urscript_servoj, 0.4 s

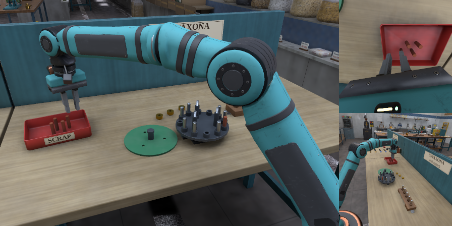R joints -8 32 63 0 85 22, 963 126 886, 0 0 -100, 24 97 0, 22. Base. Camera 225 545 1294, 53 -70 -48, -79 -61 0
servoj([-0.1390, 0.5632, 1.0925, -0.0017, 1.4805, 0.3835])
rq_move(205)
set_base([0.000, 0.000, 0.0000])

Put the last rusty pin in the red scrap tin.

servoj([-0.0691, 0.3215, 1.4091, -0.0017, 1.4074, 0.3254])
set_base([0.000, 0.000, 0.0002])
